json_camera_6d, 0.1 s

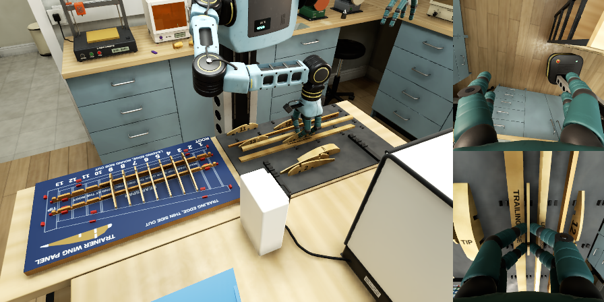R 262 -67 959, 3 75 66, -38 -60 70, 0, tips 19 -7 131, 19 7 131, -19 7 130, -19 -7 130. L 681 -526 1133, 3 75 66, -83 38 -40, 112, tips 19 66 131, 19 -66 131, -19 -66 131, -19 66 131. Base. Camera 1482, -3 -75 -66
{"right": {"position": [0.262, -0.067, 0.959], "rotation": [-0.923, 0.278, -0.266, -0.383, -0.602, 0.701], "gripper": 0.000, "thumb": [0.019, -0.007, 0.131], "index": [0.019, 0.007, 0.131], "middle": [-0.019, 0.007, 0.130], "ring": [-0.019, -0.007, 0.130]}, "left": {"position": [0.681, -0.526, 1.133], "rotation": [0.553, 0.537, -0.637, -0.833, 0.383, -0.400], "gripper": 0.112, "thumb": [0.019, 0.066, 0.131], "index": [0.019, -0.066, 0.131], "middle": [-0.019, -0.066, 0.131], "ring": [-0.019, 0.066, 0.131]}, "base": [0.000, 0.000, 0.000]}

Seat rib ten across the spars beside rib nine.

{"right": {"position": [0.262, -0.076, 0.951], "rotation": [-0.923, 0.278, -0.266, -0.383, -0.602, 0.701], "gripper": 0.000, "thumb": [0.019, 0.005, 0.125], "index": [0.019, -0.013, 0.121], "middle": [-0.019, -0.010, 0.121], "ring": [-0.019, 0.010, 0.121]}, "left": {"position": [0.681, -0.526, 1.133], "rotation": [0.553, 0.537, -0.637, -0.833, 0.384, -0.400], "gripper": 0.112, "thumb": [0.019, 0.066, 0.131], "index": [0.019, -0.066, 0.131], "middle": [-0.019, -0.066, 0.131], "ring": [-0.019, 0.066, 0.131]}, "base": [0.000, 0.000, 0.000]}
